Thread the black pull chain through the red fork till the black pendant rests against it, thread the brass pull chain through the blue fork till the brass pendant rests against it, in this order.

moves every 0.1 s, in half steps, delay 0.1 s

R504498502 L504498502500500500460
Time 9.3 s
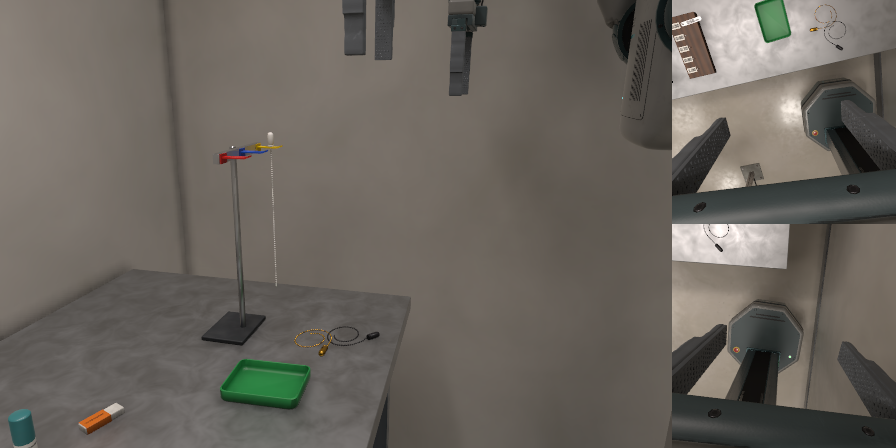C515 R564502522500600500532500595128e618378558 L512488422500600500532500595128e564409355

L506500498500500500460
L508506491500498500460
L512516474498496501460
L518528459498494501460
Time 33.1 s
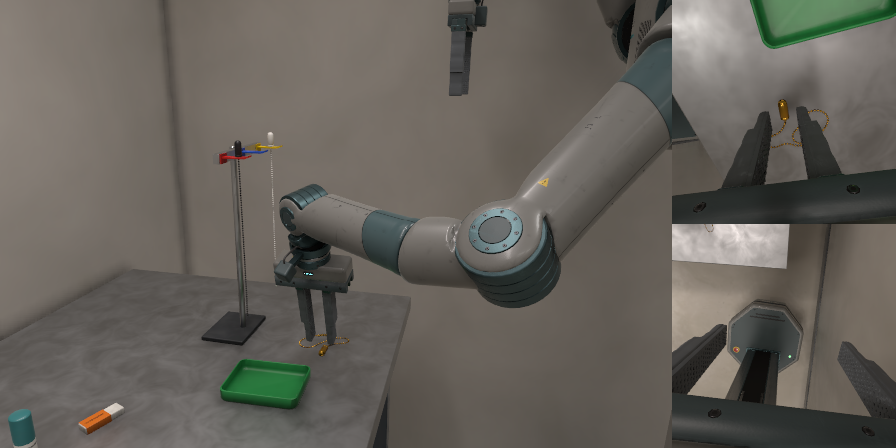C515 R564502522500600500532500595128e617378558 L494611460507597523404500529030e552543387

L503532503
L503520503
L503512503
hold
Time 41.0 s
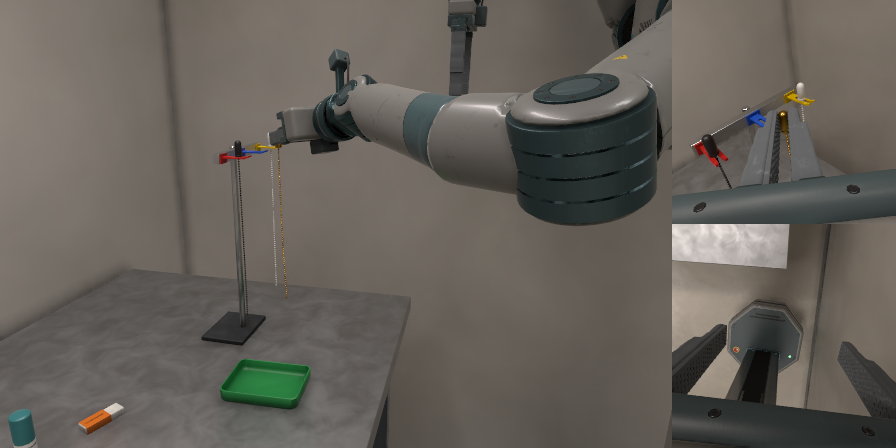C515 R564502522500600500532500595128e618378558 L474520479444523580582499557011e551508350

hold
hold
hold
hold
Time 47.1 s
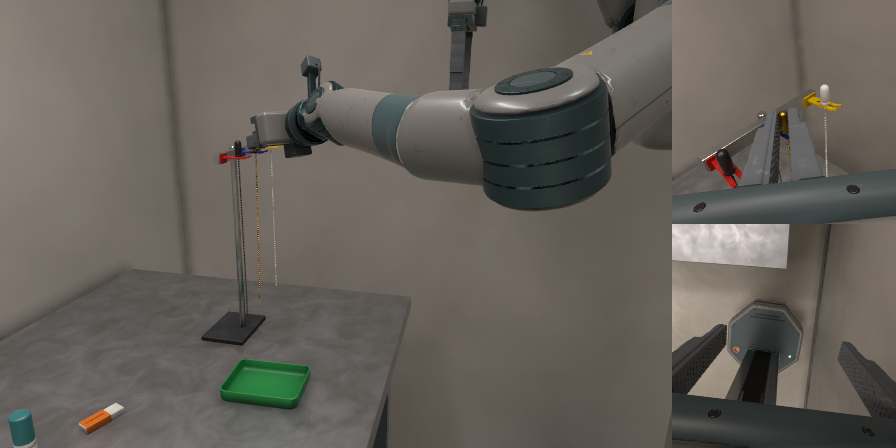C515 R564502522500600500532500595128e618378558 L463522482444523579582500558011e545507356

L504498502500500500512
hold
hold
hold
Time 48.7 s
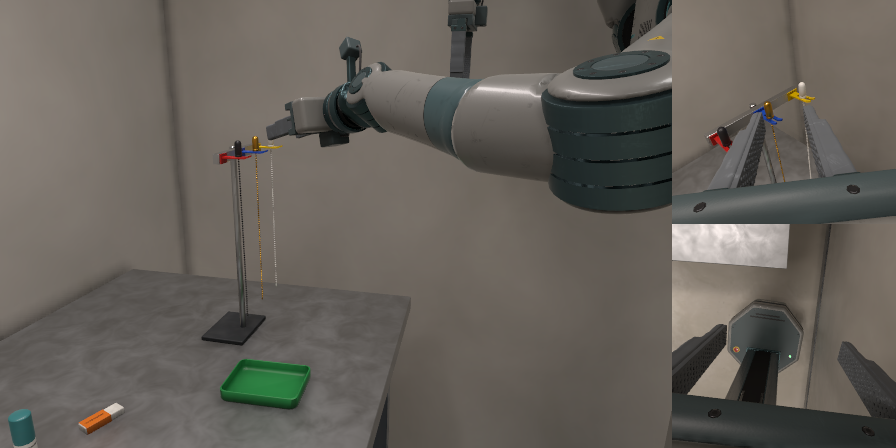C515 R564502522500600500532500595128e618378558 L477516472444523579581500558045e555504344

L547492485
L528494493
L516496497
hold
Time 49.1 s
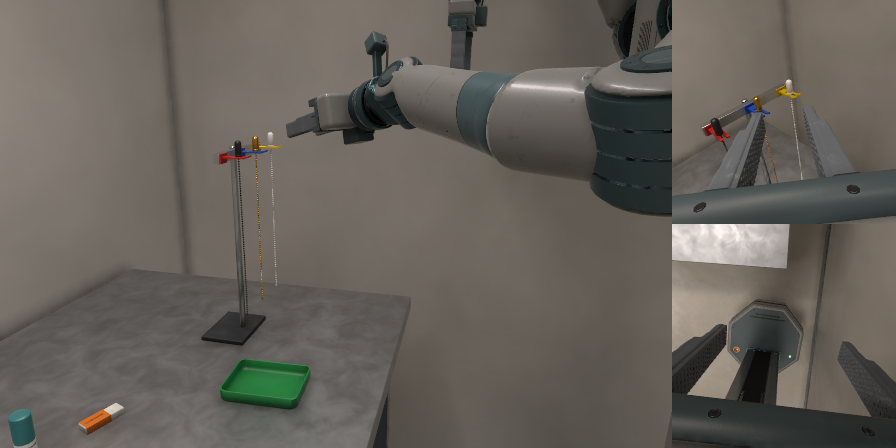C515 R564502522500600500532500595128e617378558 L486515468444523579581500558045e560503338

hold
hold
hold
hold
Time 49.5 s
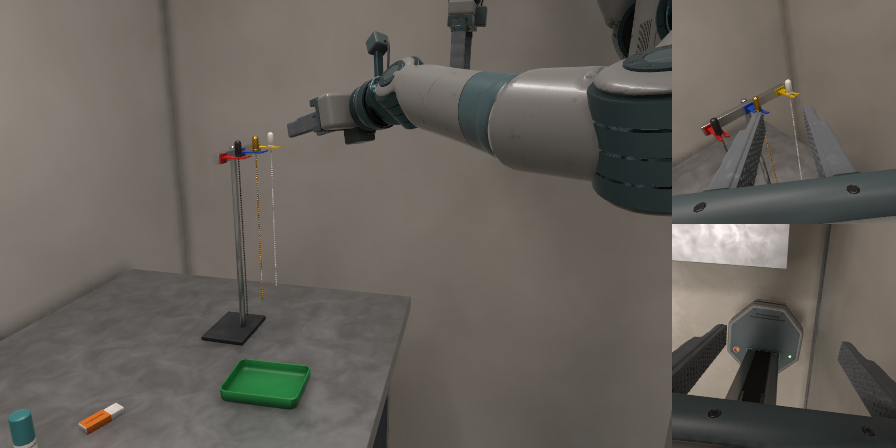C515 R564502522500600500532500595128e617378558 L487515468444523579582500558045e561503338

hold
hold
hold
hold
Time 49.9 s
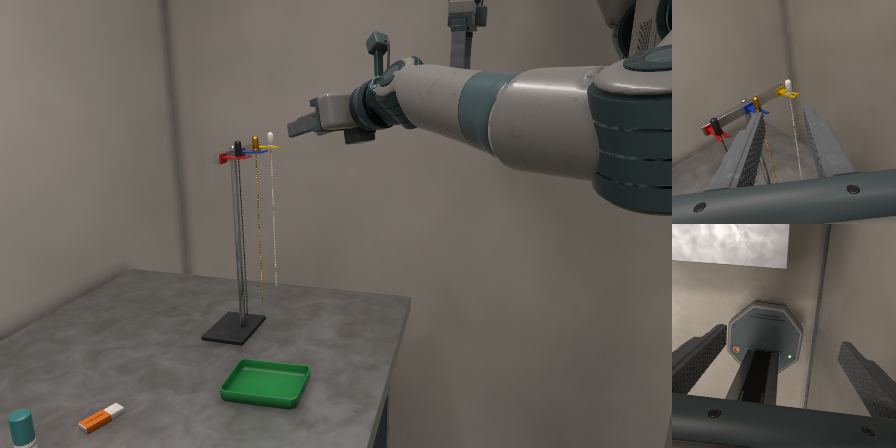C515 R564502522500600500532500595128e617378558 L487515468444523579582500558045e561503338

done
